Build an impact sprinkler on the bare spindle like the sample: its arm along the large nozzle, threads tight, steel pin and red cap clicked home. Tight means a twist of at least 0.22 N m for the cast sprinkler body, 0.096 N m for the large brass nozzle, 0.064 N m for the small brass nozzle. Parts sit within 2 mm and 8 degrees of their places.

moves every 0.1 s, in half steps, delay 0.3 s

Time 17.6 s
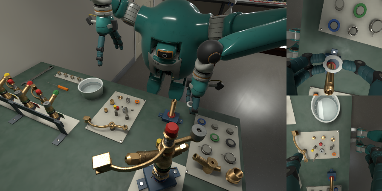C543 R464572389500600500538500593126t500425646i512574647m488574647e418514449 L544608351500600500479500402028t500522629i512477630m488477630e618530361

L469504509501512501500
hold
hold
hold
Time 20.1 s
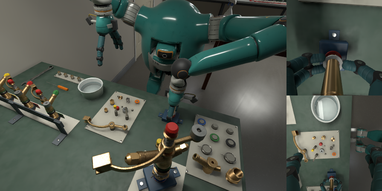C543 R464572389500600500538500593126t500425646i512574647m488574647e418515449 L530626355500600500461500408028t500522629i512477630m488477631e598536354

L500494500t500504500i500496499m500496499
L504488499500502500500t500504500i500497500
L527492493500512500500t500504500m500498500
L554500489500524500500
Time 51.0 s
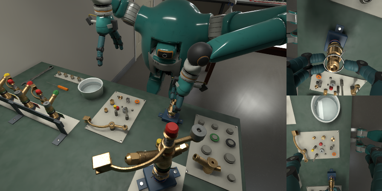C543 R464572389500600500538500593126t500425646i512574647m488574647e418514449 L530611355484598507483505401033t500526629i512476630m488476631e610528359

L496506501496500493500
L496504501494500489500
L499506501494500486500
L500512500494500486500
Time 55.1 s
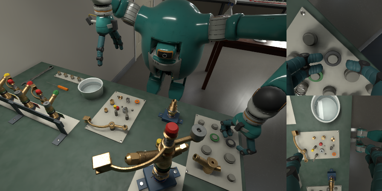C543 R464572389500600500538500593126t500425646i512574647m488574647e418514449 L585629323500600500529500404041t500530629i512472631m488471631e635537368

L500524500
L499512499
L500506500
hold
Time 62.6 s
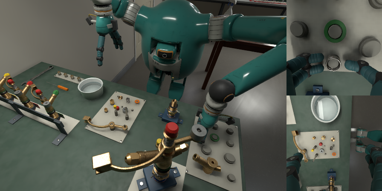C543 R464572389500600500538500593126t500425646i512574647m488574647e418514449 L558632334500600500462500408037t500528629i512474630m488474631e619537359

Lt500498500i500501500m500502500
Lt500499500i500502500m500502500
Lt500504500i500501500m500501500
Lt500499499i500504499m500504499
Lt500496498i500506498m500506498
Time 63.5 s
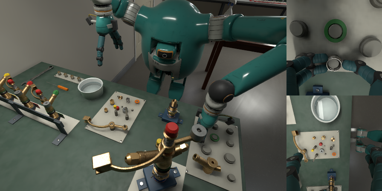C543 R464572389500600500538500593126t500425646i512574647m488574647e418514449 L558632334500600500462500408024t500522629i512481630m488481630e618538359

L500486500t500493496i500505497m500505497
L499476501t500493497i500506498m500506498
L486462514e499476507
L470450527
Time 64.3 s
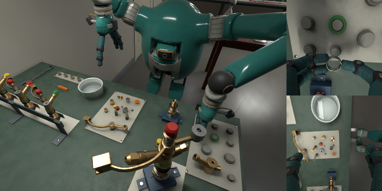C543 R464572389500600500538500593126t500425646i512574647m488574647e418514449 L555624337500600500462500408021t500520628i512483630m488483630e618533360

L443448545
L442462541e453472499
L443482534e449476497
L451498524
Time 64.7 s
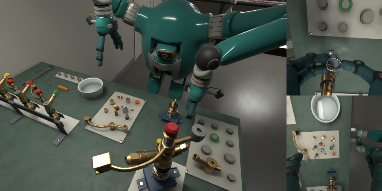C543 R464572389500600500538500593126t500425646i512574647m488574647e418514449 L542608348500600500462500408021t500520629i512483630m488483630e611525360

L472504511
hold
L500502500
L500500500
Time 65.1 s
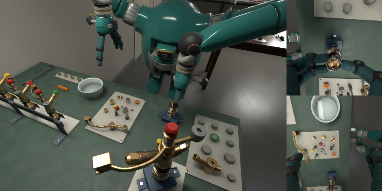C543 R464572389500600500538500593126t500425646i512574647m488574647e418514449 L532605355501600500462500408021t500520629i512483630m488483630e602522360

hold
L500502500
L501504501503500497500
L501510501
L499518501
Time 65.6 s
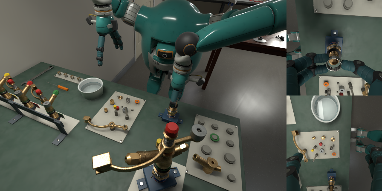C543 R464572389500600500538500593126t500425646i512574647m488574647e418514449 L530605355500600500462500408021t500520629i512483630m488483630e601522359

L500528500
L500530500
L500520500
hold
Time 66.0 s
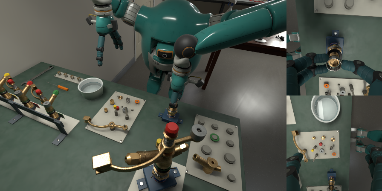C543 R464572389500600500538500593126t500425646i512574647m488574647e418514449 L530608355502600501462502408021t500520629i512483630m488483630e600523359

L500500500
hold
Lt500495498i500504498m500504498
Lt500498499i500501499m500502499
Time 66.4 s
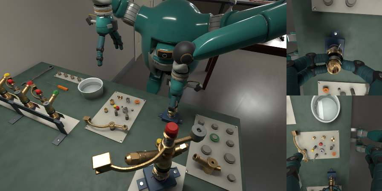C543 R464572389500600500538500593126t500425646i512574647m488574647e418514449 L531612355502600501462502408021t500520629i512483630m488483630e599525358

L500498500t500501500i500499500m500499500
Lt500502500i500498500m500498500
L500498500t500503500i500497500m500497500
L500492500t500504500i500496500m500496500
L503488497t500509501i500491500m500491500
L521494490500492500500t500506501
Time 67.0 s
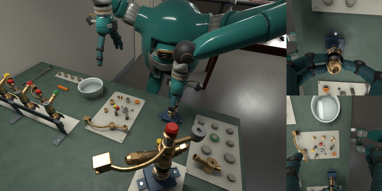C543 R464572389500600500538500593126t500425646i512574647m488574647e418514449 L531612355502600501462502408025t500523629i512480630m488480631e599525358

L542506480500482500500
L559518469500474500500
L568526460499468501500
L573532455499466501500e558514513
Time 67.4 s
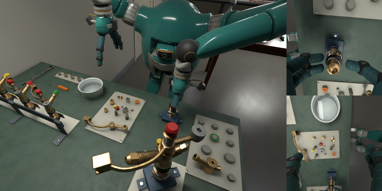C543 R464572389500600500538500593126t500425646i512574647m488574647e418514449 L533610354502600501466502406039t500529630i512473630m488473631e601525358

L573536452499464501500
L573538449499464499500
L573540449499464499500
L569540450499464501500
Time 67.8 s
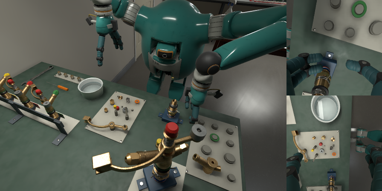C543 R464572389500600500538500593126t500425646i512574647m488574647e418514449 L548616345500600501489501401041t500530630i512472630m488472631e614528360

L564536453499466501500
L554530460500472500500e521510507
L542524469499478499500
L521514482497486500500
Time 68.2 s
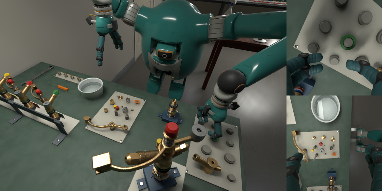C543 R464572389500600500538500593126t500425646i512574647m488574647e418514449 L564625334500600500516500401041t500530630i512471630m488471631e624533363

L508506494
L500498500500500500500
hold
L497502500
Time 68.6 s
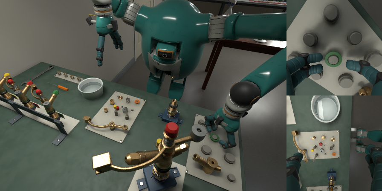C543 R464572389500600500538500592126t500425646i512574647m488574647e418514449 L571629329500600500530500405041t500530630i512471630m488471631e627535364

L497514500
L500524500
L501522501
L500514500
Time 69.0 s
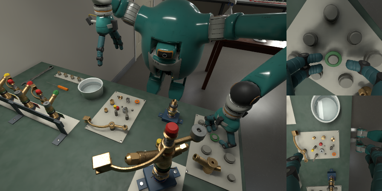C543 R464572389500600500538500593126t500425646i512574647m488574647e418514449 L571630329500600500530500405041t500530630i512471630m488471631e627536363

L500506500
hold
hold
Lt500490500i500508500m500508500
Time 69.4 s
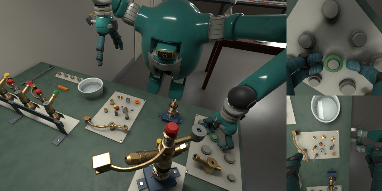C543 R464572389500600500538500593126t500425646i512574647m488574647e418514449 L571634329500600500530500404041t500530630i512471630m488472631e626537363

Lt500488500i500512500m500512500
Lt500497500i500502500m500502500
Lt500500498i500499499m500499499
Lt500498497i500500498m500500498
Lt500496497m500502498
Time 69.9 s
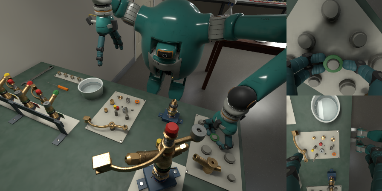C543 R464572389500600500538500593126t500425646i512574647m488574647e418514449 L571633329500600500530500405028t500523630i512478631m488478631e626537363

Lt500497499
Lt500497499i500504499m500504499
Lt500497500
hold
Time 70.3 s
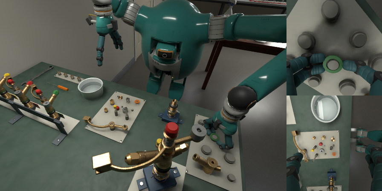C543 R464572389500600500538500593126t500425646i512574647m488574647e418514449 L571634329500600500530500405029t500522628i512476630m488476630e626537363

hold
Lt500496499
L500498500
L500494500
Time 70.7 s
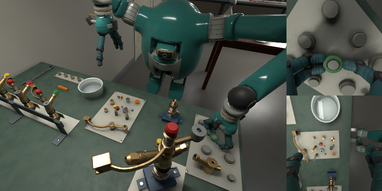C543 R464572389500600500538500593126t500425646i512574647m488574647e418514449 L571634329500600500530500405028t500523629i512477629m488477630e626537363

L500486500
L500478500
L490468507500504500500
L475460520500512500500
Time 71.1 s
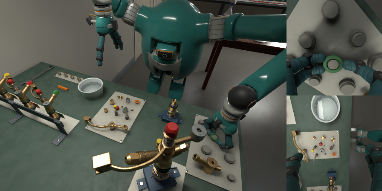C543 R464572389500600500538500593126t500425646i512574647m488574647e418514449 L571633329500600500530500405028t500522629i512477629m488477630e626537363

L459454533500522500500
L445448541500530500500
L438448548501534499500e470470496
L432448551501536499500e462470493
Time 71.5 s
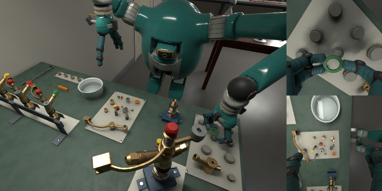C543 R464572389500600500538500593126t500425646i512574647m488574647e418514449 L567625331500600500524500403028t500522629i512477629m488477630e627534364

L429452551500536500500e456470493
L428456552500534500500
L427460551500534500500
L429468545500536500500
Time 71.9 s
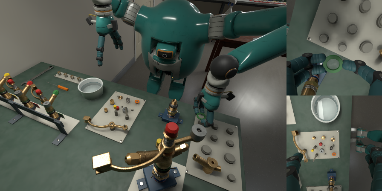C543 R464572389500600500538500593126t500425646i512574647m488574647e418514449 L554614342500600500498500400028t500522629i512477629m488477630e621529363

L434482535501534501500
L438496526501528501500
L455504514500518500500
L480504506500508500500
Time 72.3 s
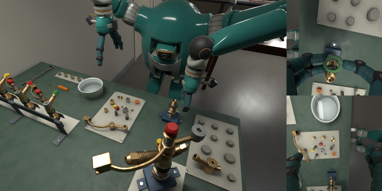C543 R464572389500600500538500593126t500425646i512574647m488574647e418514449 L538606352500600499472499404028t500522629i512477629m488477630e610524361

L496502501
hold
hold
L499508499
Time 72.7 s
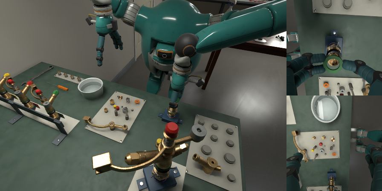C543 R464572389500600500538500593126t500425646i512574647m488574647e418514449 L530606355500600500461500408028t500522629i512477629m488477630e601523359

L499516499
L500522500
L500524500e493506496
L500516500e493500499
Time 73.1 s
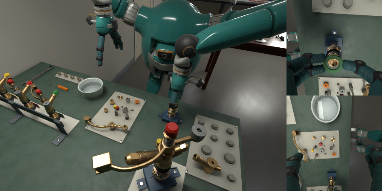C543 R464572389500600500538500593126t500425646i512574647m488574647e418514449 L530608355500600500461500408028t500522629i512477629m488477630e601524359

hold
hold
hold
Li500502500m500502500
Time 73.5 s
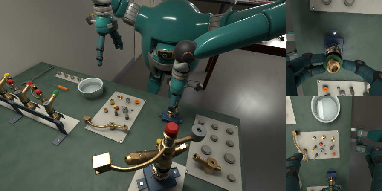C543 R464572389500600500538500592126t500425646i512574647m488574647e418514449 L530611355500600500462500408028t500522629i512477629m488477630e600525358

L500498500t500499500i500501500m500501500
Lt500501500i500499500m500499500
L500498500t500503500i500498500m500498500
L500492500t500504500i500497500m500497500
L506488497t500505501i500496500m500496500
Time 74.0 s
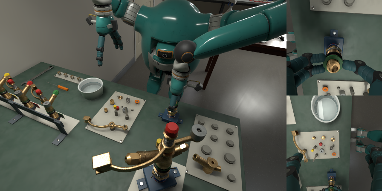C543 R464572389500600500538500593126t500425646i512574647m488574647e418514449 L530611355500600500461500408028t500522629i512477630m488477630e600525358

L525490486t500504500
L548496469t500503500m500497500
L557504441i500498500
L555510414
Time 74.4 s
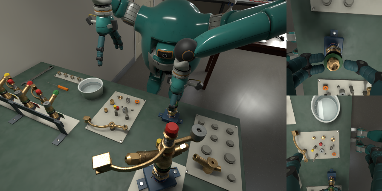C543 R464572389500600500538500593126t500425646i512574647m488574647e418514449 L531609354500600500461500408037t500527630i512473630m488473630e602524359

L547514400t500501500
L537514395e506518494
L532514394
L531516392
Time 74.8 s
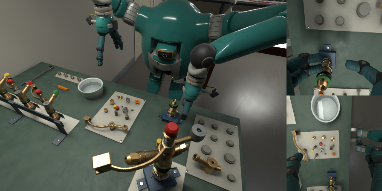C543 R464572389500600500538500593126t500425646i512574647m488574647e418514449 L543611340500600500461500408041t500529630i512471630m488471630e612529359

L530518394500500500500
L528518395
L523514412
L515510434
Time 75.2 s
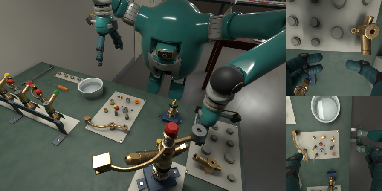C543 R464572389500600500538500593126t500425646i512574647m488574647e418514449 L549613319500600500461500408042t500530630i512471630m488471630e610533357

L510506465
hold
hold
hold
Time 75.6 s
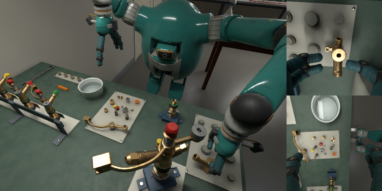C543 R464572389500600500538500593126t500425646i512574647m488574647e418514449 L554617300500600501461500408042t500530630i512471630m488471630e604540354

L500522497500498500500
L500544497500496500500
L500546500
L500530500
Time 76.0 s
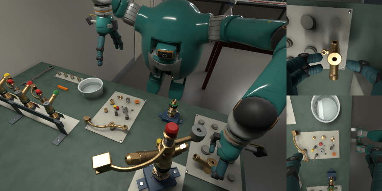C543 R464572389500600500538500593126t500425646i512574647m488574647e418514449 L555617299500600500461500408042t500530630i512471630m488471630e603540353

L500518500
L500510500
hold
hold
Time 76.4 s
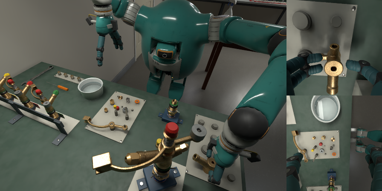C543 R464572389500600500538500593126t500425646i512574647m488574647e418514449 L555625299500600500463500407042t500530630i512471630m488471630e602544352

hold
L500500500t500491500i500508500m500508500
L500502500t500487500i500511500m500512500
Li500512500m500512500
Lt500492500i500511500m500511500
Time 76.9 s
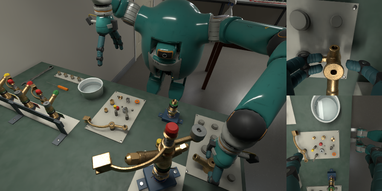C543 R464572389500600500538500593126t500425646i512574647m488574647e418514449 L555626299500600500463500407041t500530630i512471630m488471630e602545352

Lt500507499i500505500m500499500
Lt500503498i500501499m500503498
Lt500494494i500506496m500508495
Lt500485492i500512493m500514493
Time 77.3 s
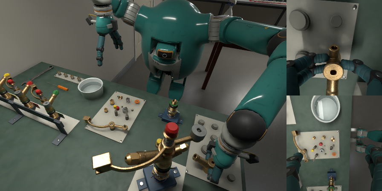C543 R464572389500600500538500593126t500425646i512574647m488574647e418514449 L555626299500600500463500407021t500520631i512483631m488481632e602545352

Lt500485492i500513493m500515493
Lt500484492i500516493m500517492
Lm500518492
Lt500483491i500516492
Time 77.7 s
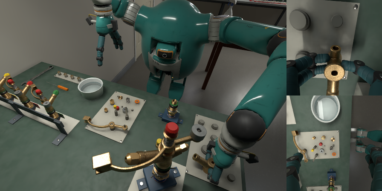C543 R464572390500600500538500593126t500425646i512574647m488574647e418514449 L555627299500600500463500407020t500521628i512484630m488483630e602545352

L499496499
L499490499
L500480497
L499468501500498500500
L490458518499488501500t500485492i500515491m500517490e506464508
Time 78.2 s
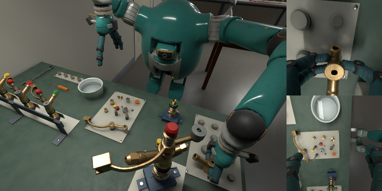C543 R464572389500600500538500593126t500425646i512574647m488574647e418514449 L555626299500600500463500407020t500520629i512485631m488483631e602545352

L480454540499478501500t500486492e511456511
L475450559500466500500i500514491m500516490
L470450572500456500500t500487492
L465448578500452500500t500487493
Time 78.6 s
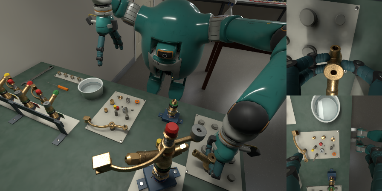C543 R464572389500600500538500593126t500425646i512574647m488574647e418514449 L553620302500600500468500405019t500520629i512485631m488483632e603541353

L465452583501452499500i500513492
L462452586500452500500
L462454589500452500500
L462458589501452501500
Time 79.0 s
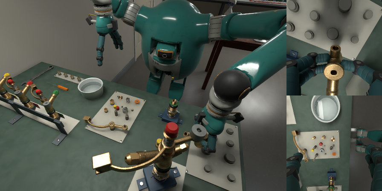C543 R464572389500600500538500592126t500425646i512574647m488574647e418514449 L546609320500600500504500400019t500520629i512485631m488483632e607529358

L463462588501452501500e486460517
L465470583501452501500e480460517
L468476578501452501500
L472488568501458501500
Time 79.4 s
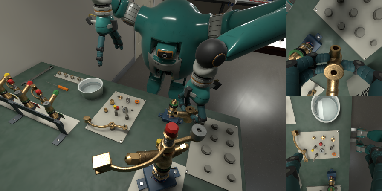C543 R464572389500600500538500593126t500425646i512574647m488574647e418514449 L539601337500600499535500406019t500520629i512485631m488483632e607523361

L476496555500468500500
L486500531501480499500
hold
L500498500
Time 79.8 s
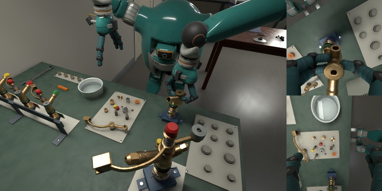C543 R464572389500600500538500593126t500425646i512574647m488574647e418514449 L532597353500600500563500422019t500520629i512485631m488483632e603515364

hold
L500498500500500503500
L501498501501498507500
L500498503501498510500
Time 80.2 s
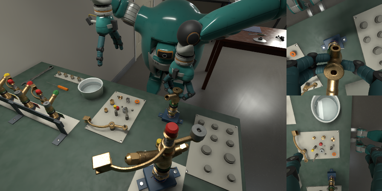C543 R464572389500600500538500593126t500425646i512574647m488574647e418514449 L531598355501600500568500426019t500520629i512485631m488483632e600514364

L500502503501498507500
L500506500
L500510500
L500508500
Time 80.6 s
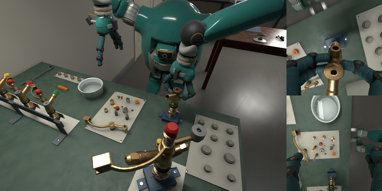C543 R464572389500600500538500593126t500425646i512574647m488574647e418514449 L531598355496600501568504427019t500520629i512485631m488483632e603515364

L500504500
L500500500
hold
hold
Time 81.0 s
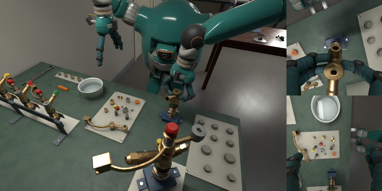C543 R464572389500600500538500593126t500425646i512574647m488574647e418514449 L531600356495600501569504427019t500520629i512485631m488483632e603516364

L500500500500546500500
L501500499500590500500e503516492
L501500499500606500500
L501498499500598500500
L501496499500562500500t500487494i500514491m500516489
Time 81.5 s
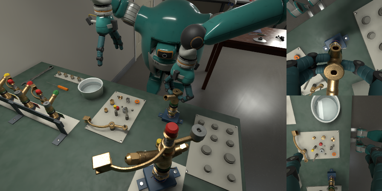C543 R464572389500600500538500593126t500425646i512574647m488574647e418514449 L531600355496600502550504414019t500520629i512485631m488483632e604517363

L500494500
L500492500500504500500
hold
hold
